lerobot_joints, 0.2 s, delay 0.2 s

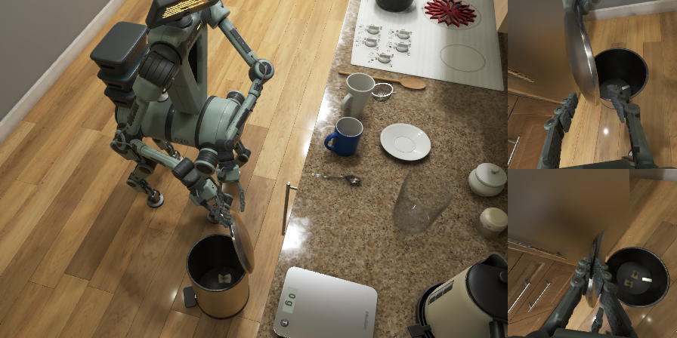R joints -29 9 39 130 -151 66 45, 381 -475 616, 65 -22 -73, -73 -43 -53, 8. L joints 54 -16 -110 76 -157 46 49, 363 -365 524, 29 -59 -75, -93 -35 -9, 60. Torso joints 250. Camera 680 -1147 1881, -17 58 -80, 96 28 0
{"right_j1.pos": -28.8, "right_j2.pos": 8.7, "right_j3.pos": 39.1, "right_j4.pos": 129.6, "right_j5.pos": -150.5, "right_j6.pos": 66.1, "right_j7.pos": 44.8, "right_grip.pos": 7, "left_j1.pos": 54.3, "left_j2.pos": -15.8, "left_j3.pos": -110.2, "left_j4.pos": 75.8, "left_j5.pos": -157.4, "left_j6.pos": 45.8, "left_j7.pos": 49.5, "left_grip.pos": 52, "t1.pos": 249.7}

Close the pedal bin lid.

{"right_j1.pos": -33.2, "right_j2.pos": 7.1, "right_j3.pos": 43.0, "right_j4.pos": 128.1, "right_j5.pos": -142.6, "right_j6.pos": 59.9, "right_j7.pos": 41.0, "right_grip.pos": 0, "left_j1.pos": 58.2, "left_j2.pos": -9.3, "left_j3.pos": -108.1, "left_j4.pos": 92.3, "left_j5.pos": -157.8, "left_j6.pos": 54.7, "left_j7.pos": 52.2, "left_grip.pos": 52, "t1.pos": 250.0}
